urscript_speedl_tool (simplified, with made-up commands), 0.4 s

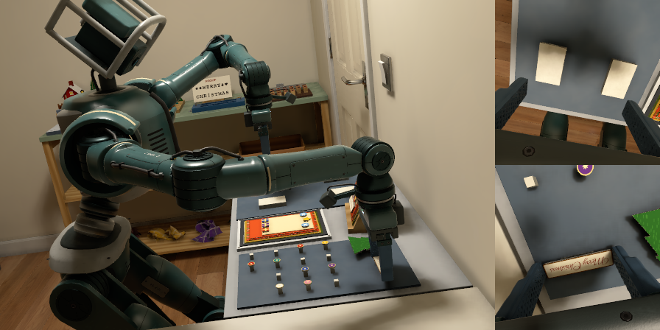R 174 511 914, 1 100 1, 1 -1 100, 78. L -11 413 1408, -1 100 0, 0 0 -100, 110. Base. Camera 535, -4 30 95, 99 15 0

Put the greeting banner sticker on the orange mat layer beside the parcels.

right: speedl(in_tool([0.000, 0.000, -0.004, 0.00, 0.00, 0.00]), a=5)
right: rq_move(92)
left: speedl(in_tool([0.000, 0.000, 0.000, 0.00, 0.00, 0.00]), a=5)
left: rq_move(1)
set_base([0.000, 0.000, 0.000])
